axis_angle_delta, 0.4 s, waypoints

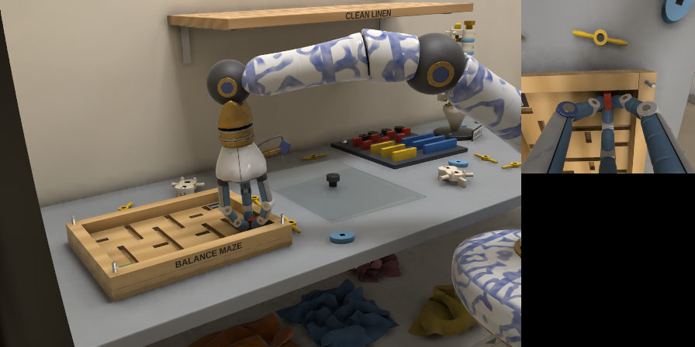R 355 496 38, 0 -10 -99, -85 53 -5, 6, tips 0 -12 146, 11 5 146, -7 4 146. Base. Camera -434 969 433, 80 -51 -32, -54 -84 -3

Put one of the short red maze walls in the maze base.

position: 0.1 0.0 0.0; rotation: -0.83 -0.53 0.17 0.1; gripper: 0.7; thumb: 0.0 -0.1 0.0; index: 0.1 0.1 0.0; middle: -0.1 0.1 0.0
base: 0.0 0.0 0.0
